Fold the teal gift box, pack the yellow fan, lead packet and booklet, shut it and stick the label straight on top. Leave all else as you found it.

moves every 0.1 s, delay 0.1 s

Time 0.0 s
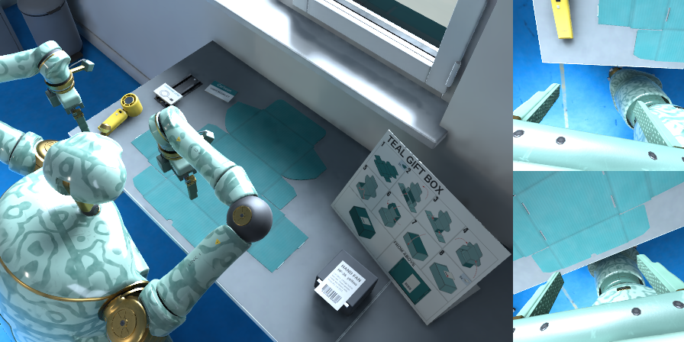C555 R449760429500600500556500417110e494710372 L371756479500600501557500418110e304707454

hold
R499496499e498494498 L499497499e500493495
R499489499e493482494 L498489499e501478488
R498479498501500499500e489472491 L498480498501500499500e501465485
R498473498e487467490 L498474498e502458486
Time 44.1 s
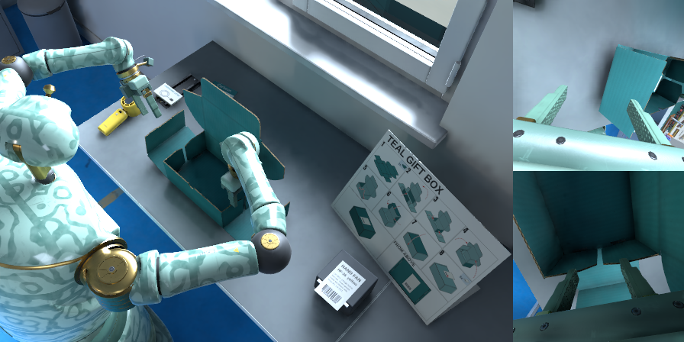C555 R488790435500600500570500571062e504732365 L415789511540583461559444442090e325742509

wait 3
L500500500
hold
L500499499
hold
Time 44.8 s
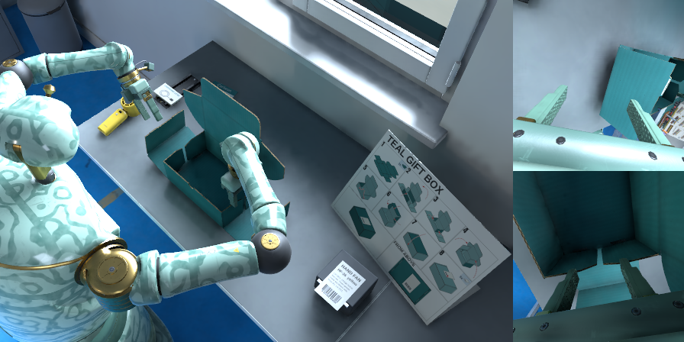C555 R488790435500600500570500571062e504731365 L415792510542581458557441443090e324744509

hold
hold
L515504484495500495500
L530506469491500491500
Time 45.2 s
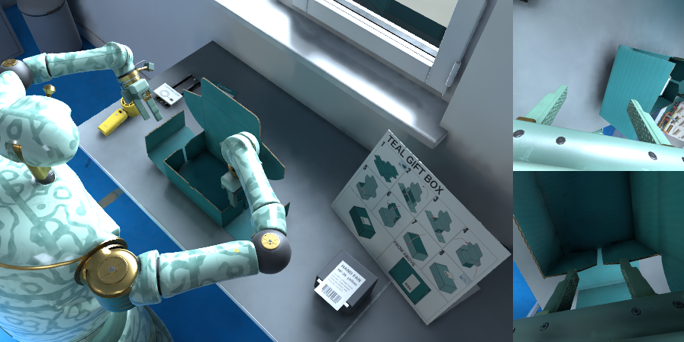C555 R488790435500600500570500571062e504731365 L415791510542580458557440443090e324744509

L535505464492500492500
L531501467495500495500
L527500472
L524499475
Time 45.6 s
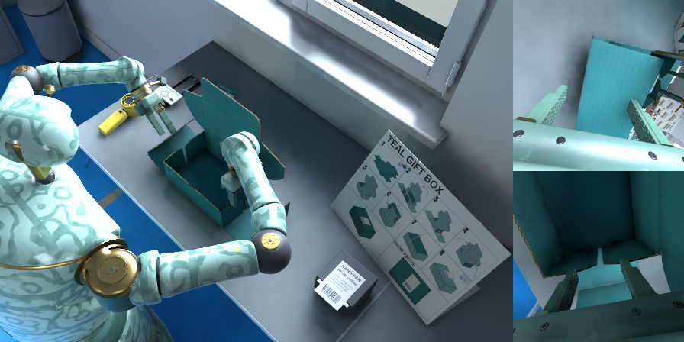C555 R488790435500600500570500571063e504731365 L429793496550571450550430450090e330750509

L521492479502500501500
L517485482504500504490
L515485484507500507500
L514490485509500509489
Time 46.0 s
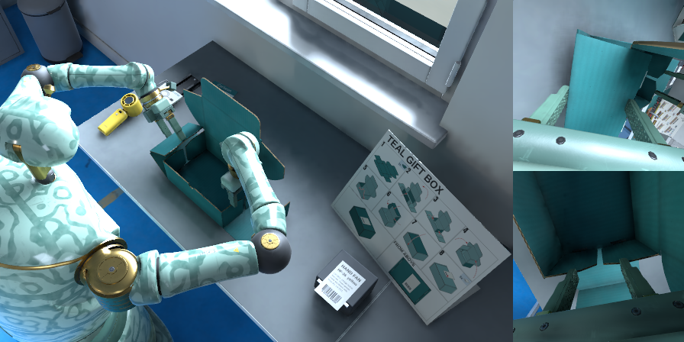C555 R488790435500600500570500571063e504731365 L437789488547575453553434447080e338750510

L515493485511500510500
L517495483512500511500
L518498482512501512500
L517501483512501512500
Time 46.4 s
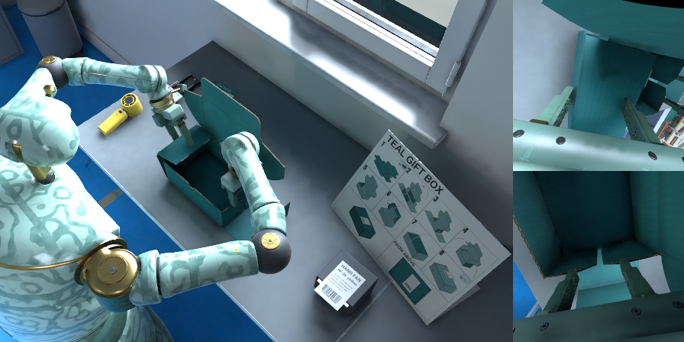C555 R488790435500600500570500571062e504731365 L444787481534588466562452438072e352743511

L511507489513500512500
L505514495513500513497
L501519499513500513500
L499521500512500512494
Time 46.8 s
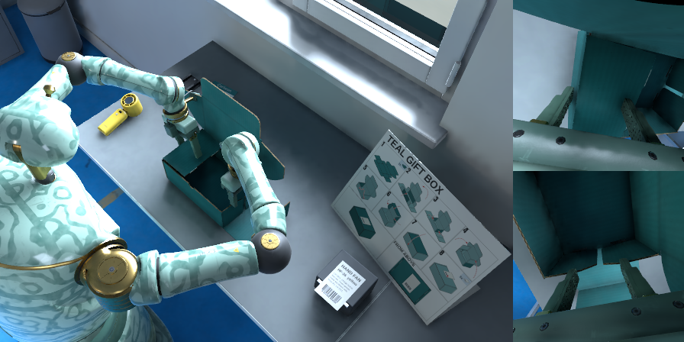C555 R488790435500600500570499571062e504731365 L448791477517597483569476432069e368737508

L499521500512500511500
L499521501511500511500
L498519502507500507500
L496518504503501502490
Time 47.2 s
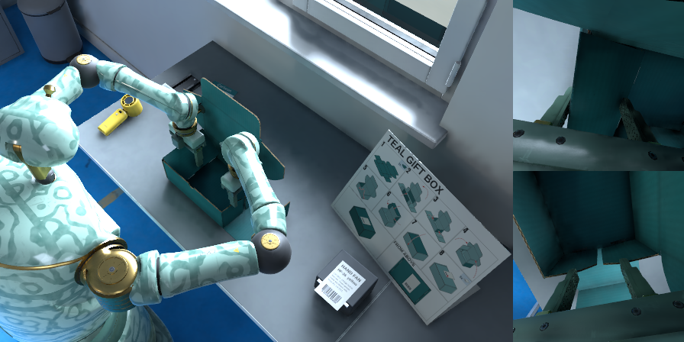C555 R488790435500600501570500571062e504732365 L447799478501600499571499430066e379735503

L494517506500501500490
L493515506500500500479
L493511507
L493507507500500500463
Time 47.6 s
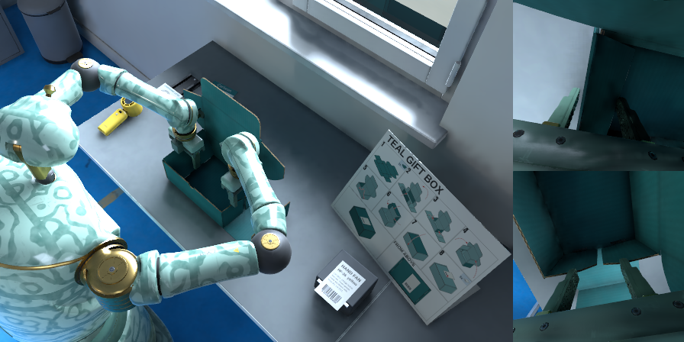C555 R488790435500600501570500571062e504732365 L445806480500600500571500429040e379738503

L494504507
L496504504500500500490
L497504503500500500490
L499503502500500500492
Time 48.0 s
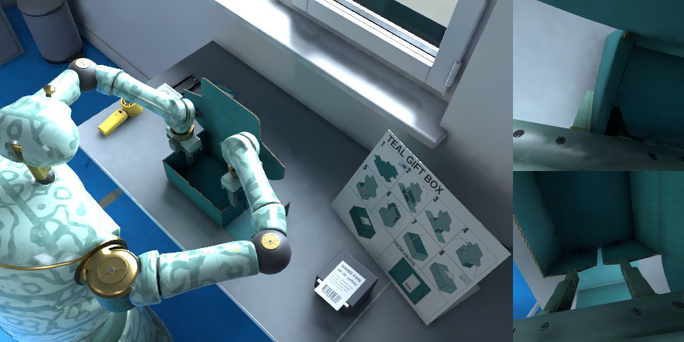C555 R488790435500600501570499571062e504732365 L443807482500600500571500430014e376739504

L499504501
L500505500
L500507500
L500510500500501501497
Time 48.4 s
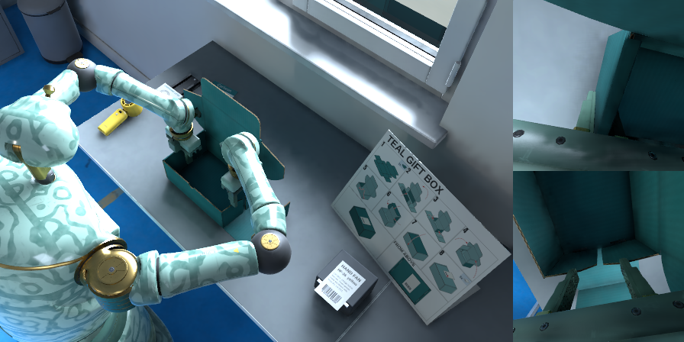C555 R488790435500600500570499571062e504732365 L443807482501600500571500430011e375739504

L500512500
L500513500
L500511499499500500500
L500511499499500500534
